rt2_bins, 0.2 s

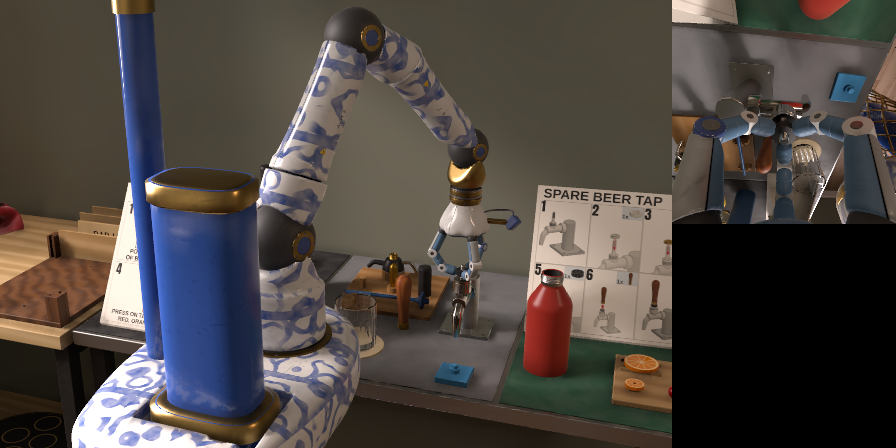R 412 -212 145, 0 1 -100, -92 39 0, 20, tips 0 -19 131, 16 9 131, -14 9 131. Base. Camera -1066 -548 786, 87 35 -34, 37 -93 -1

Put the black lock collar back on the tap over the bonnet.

0 127 128 129 128 128 132 220 128 125 130 134 130 130 123 132 130 128 128 128
